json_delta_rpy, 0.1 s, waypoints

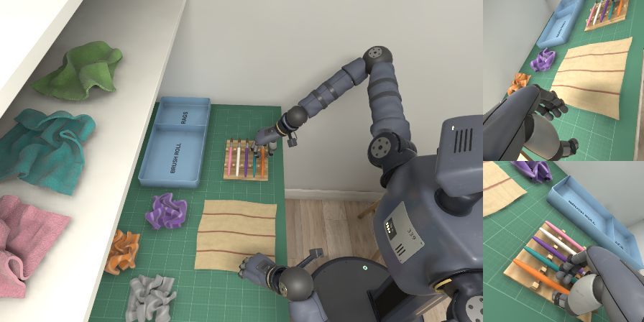R 388 -477 826, 0 1 -100, 99 -17 0, 18, tips 15 31 124, 23 64 125, 6 64 125, -10 40 66, -21 39 60. L 480 19 903, 0 0 -100, -58 82 0, 45, tips 15 -17 124, 21 -77 126, 4 -77 125, -12 -78 122, -28 -80 109. Base. Camera 581 355 1840, -8 -62 -78, -99 12 0

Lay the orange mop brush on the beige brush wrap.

{"right": {"position": {"x": 0.0, "y": 0.0, "z": -14.0}, "rotation": {"roll": -0.1, "pitch": 0.0, "yaw": 0.3}, "grip": 0.20, "thumb": {"thumb_x": 0.0, "thumb_y": -1.3, "thumb_z": 0.4}, "index": {"index_x": 0.0, "index_y": 0.4, "index_z": 0.1}, "middle": {"middle_x": 0.0, "middle_y": -0.4, "middle_z": -0.6}, "ring": {"ring_x": -0.1, "ring_y": 0.0, "ring_z": -1.4}, "little": {"little_x": 0.0, "little_y": 0.1, "little_z": -1.1}}, "left": {"position": {"x": -0.6, "y": -0.8, "z": 1.0}, "rotation": {"roll": -0.2, "pitch": 0.0, "yaw": 0.5}, "grip": 0.47, "thumb": {"thumb_x": 0.1, "thumb_y": 0.3, "thumb_z": 0.0}, "index": {"index_x": 0.1, "index_y": -0.5, "index_z": 0.0}, "middle": {"middle_x": 0.0, "middle_y": 0.3, "middle_z": 0.0}, "ring": {"ring_x": 0.0, "ring_y": 0.2, "ring_z": 0.0}, "little": {"little_x": 0.0, "little_y": -1.0, "little_z": 0.0}}}
